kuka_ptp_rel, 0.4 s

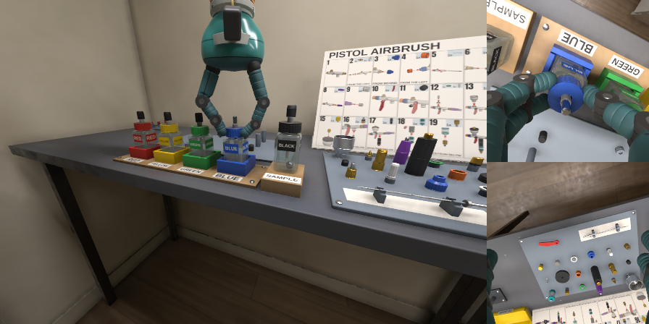R joints 147 71 -74 120 129 -98 -5, 352 -119 259, 0 0 -100, 0 100 0, 126, tips 0 -75 146, 12 74 147, -12 74 147. L joints 128 88 -90 133 -76 80 -164, 388 221 82, 0 0 -100, -57 82 0, 23, tips 0 20 145, 12 -18 146, -12 -22 146. Torso joints 360. Base. Head 34 20. Camera 169 52 122, 77 53 -35, 56 -83 0

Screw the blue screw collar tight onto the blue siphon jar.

L: PTP_REL {A1 -0.01, A2 0.24, A3 0.00, A4 0.14, A5 -0.04, A6 -0.14, A7 0.60}
L: GRIP(9.6)
L: SET_thumb({thumb_x 0.0, thumb_y 15.8, thumb_z 5.8})
L: SET_index({index_x 0.0, index_y -10.6, index_z 2.9})
L: SET_middle({middle_x 0.0, middle_y -14.7, middle_z 4.7})
